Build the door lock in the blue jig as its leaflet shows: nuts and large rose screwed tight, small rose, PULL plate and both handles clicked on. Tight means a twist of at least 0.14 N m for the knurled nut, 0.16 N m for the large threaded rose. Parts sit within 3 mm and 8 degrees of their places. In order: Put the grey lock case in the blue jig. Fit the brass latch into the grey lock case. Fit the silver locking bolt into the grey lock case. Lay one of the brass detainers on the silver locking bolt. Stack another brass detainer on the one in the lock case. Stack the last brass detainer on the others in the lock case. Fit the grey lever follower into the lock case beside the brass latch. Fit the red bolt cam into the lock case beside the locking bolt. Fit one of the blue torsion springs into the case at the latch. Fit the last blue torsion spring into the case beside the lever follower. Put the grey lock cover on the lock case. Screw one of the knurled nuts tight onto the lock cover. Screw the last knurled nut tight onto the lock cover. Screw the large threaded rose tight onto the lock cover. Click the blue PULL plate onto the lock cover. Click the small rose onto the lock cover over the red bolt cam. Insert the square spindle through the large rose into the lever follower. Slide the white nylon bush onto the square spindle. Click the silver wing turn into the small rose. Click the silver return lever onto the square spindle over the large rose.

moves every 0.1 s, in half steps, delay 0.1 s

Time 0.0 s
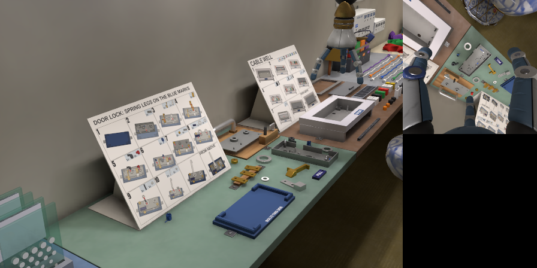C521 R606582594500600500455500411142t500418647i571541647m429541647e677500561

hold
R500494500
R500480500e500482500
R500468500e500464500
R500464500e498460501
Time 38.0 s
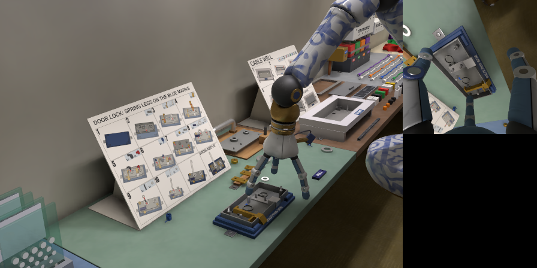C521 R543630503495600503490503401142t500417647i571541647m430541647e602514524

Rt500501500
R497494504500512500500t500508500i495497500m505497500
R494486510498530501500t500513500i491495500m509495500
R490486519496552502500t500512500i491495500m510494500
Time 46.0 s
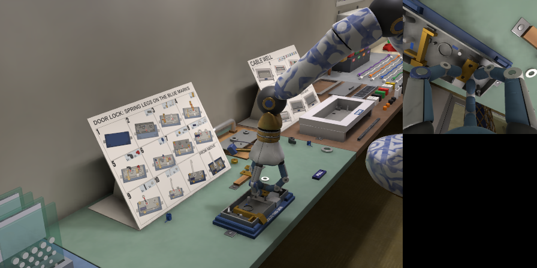C521 R535640510494600496558507581020t500475633i514509631m489508632e600525500

hold
R500504500
R502506499
R502508499
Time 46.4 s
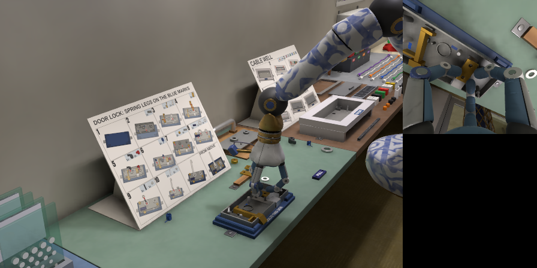C521 R535641510493600496558507581021t500475633i515509632m489508632e600525500

R500510500
R500510500
R500506500i500498499m499495499
hold
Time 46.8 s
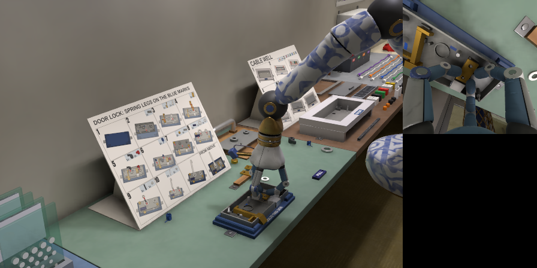C521 R536643510493600496558507582021t500475633i515509632m489508632e599526500

hold
Rt500505497m500497499
Rt500502499i500499500m500499500
Rt500499500i501500500m499500500
Rt500498500i501501500m499501500
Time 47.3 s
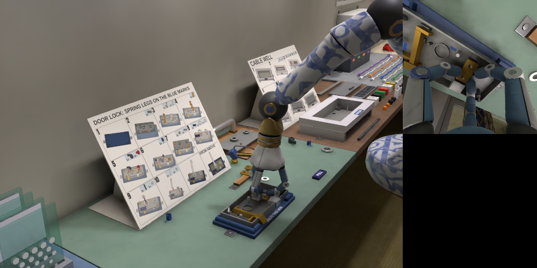C521 R536643510493600496558507581022t500475633i515509632m489509632e599526500

Rt500497500i502501500m498501500
Rt500496500i505503500m494503500
Rt500499500i505503500m491504500
Rt500503500m492503501
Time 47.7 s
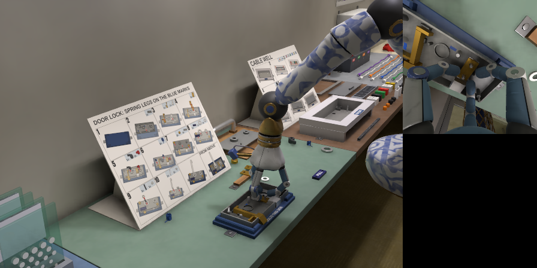C521 R536643510493600496558507581030t500472633i519511632m484511632e599526500

Ri503502501
hold
Ri502501501
Ri502501501
hold
Rm498500501
Rm497500501
R500496500t500497500i504501501m495502501
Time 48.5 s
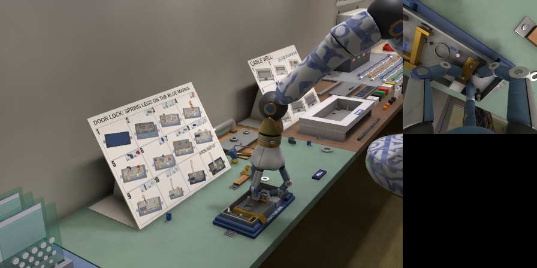C521 R536643510493600496557507582032t500475633i521512633m480512632e599526500

R501474502t500494499i509504500m490504500
R500450504500492500500t500494500i507503500m490505500
R501442518503466501500i503502500m496502500
R497448533505438502500t500499500i499500500m501500500e513470529
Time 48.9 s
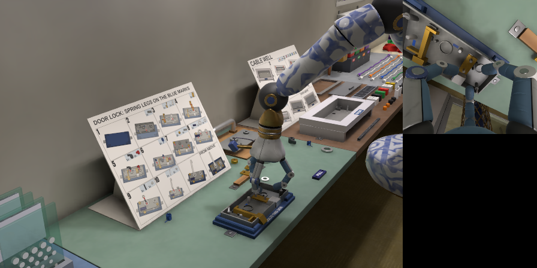C521 R536634512493600496548507587048t500469633i528516633m471516633e602521502

R499470544507418501500
R498490547507408501500
R497498549507404501500
R498500551506402499500
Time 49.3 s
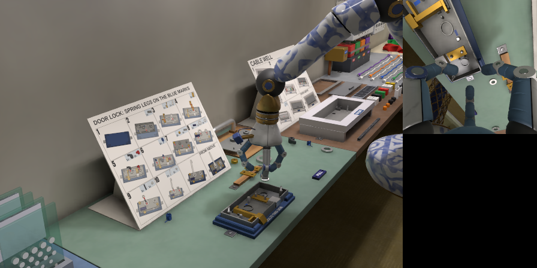C521 R535630522494600497483502599046t500469632i527515633m473516633e601517512

R498500551506402499500
R498500551504402500500
R499498548504404500500
R498498551504402500500
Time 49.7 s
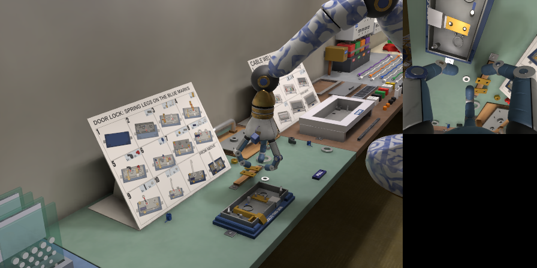C521 R535630533496600498421499561046t500469632i527515633m473515633e599516524

R497500549504402500500
R498500551504402500500
R500500550504404500500
R500500550504402498500e498506542
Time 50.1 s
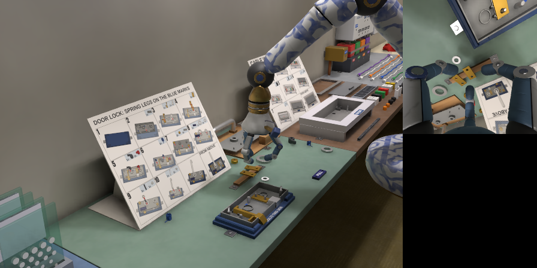C521 R534630545498600499401498483046t500469632i527515633m473515633e598516535

R497500549504402498500
R497500549504404498500
R499500548502406499500
R499506544502414499500
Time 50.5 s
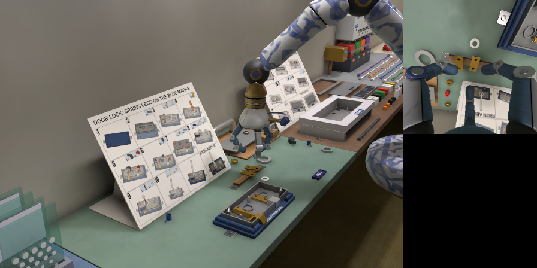C521 R533630554499600499431499428046t500469632i527515633m473515633e598518545

R500524530502440499500
R500538516500470500500
R500528504500488500500
R501510502
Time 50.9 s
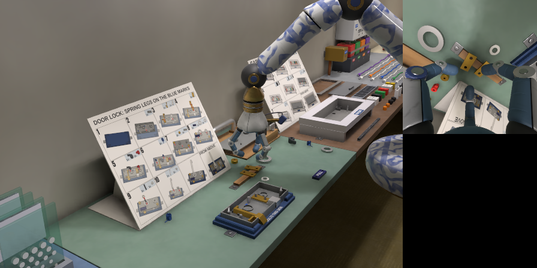C521 R533636559500600500456500410046t500469632i527515633m473515633e595522550

hold
hold
R499514498500498500500
R495528496
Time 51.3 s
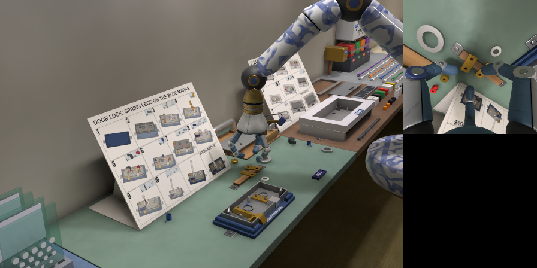C521 R533637559500600500456500410046t500469632i527515633m473515633e595523550

R495534496
R499530498
R500528500
R500524500
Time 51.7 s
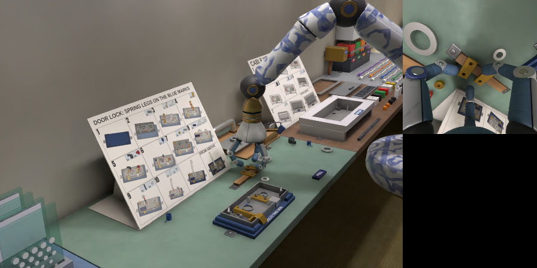C521 R532644558500600500457500410046t500469632i527515633m473515633e592527551

R500514500
hold
R500500500
hold
Rt500501500i497499500m502499500
Rt500504500i495497500m504497500
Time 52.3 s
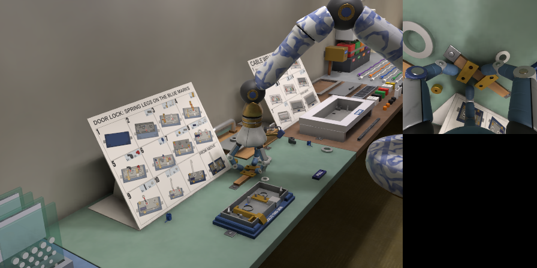C521 R532646558500600500457500410046t500469632i527515633m473515633e591528551

Rm504497500
Rt500503500i495497500m504498500
Rt500505500i495497500m504498500
Ri495497500m504498500
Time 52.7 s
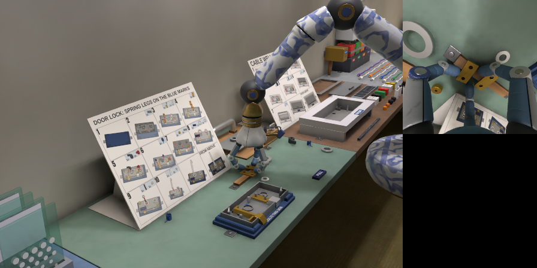C521 R532646558500600500457500410035t500473632i521512633m478513633e591528551

Rt500504500i495497500m504498500
Rt500503500i495497500m504498500
Rt500498500i500500499m504497500
Ri501500499m504497500
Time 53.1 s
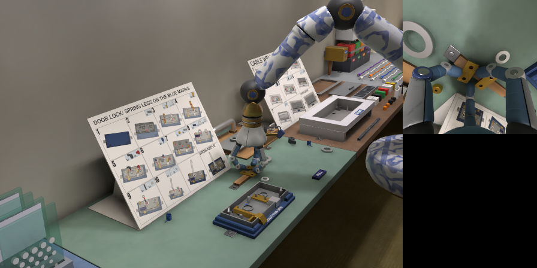C521 R532646558500600500457500410026t500476633i516510633m483511633e591528551

Rm505497499
Rm505497500
Rm505497500
Rt500503499i499499499m501499499
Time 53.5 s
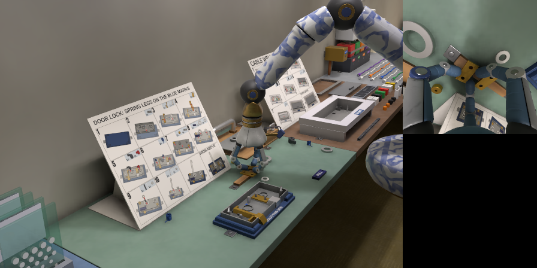C521 R532646558500600500457500410025t500474633i517510633m487508633e591528551

Rt500506499i496497498m502498497
Rt500506498i495497497m503497496
hold
hold
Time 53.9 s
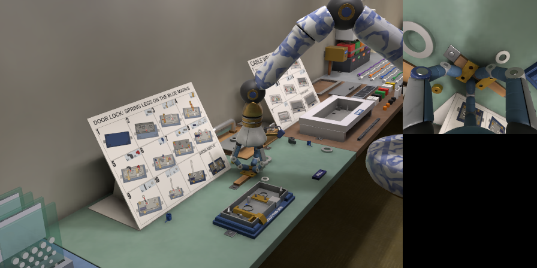C521 R533646558500600500457500410021t500476633i514510631m489509632e591528551

R501470497500504500500i499497500m501495498
R501442493500516500500
R503446476500548500500
R502468458498582501500
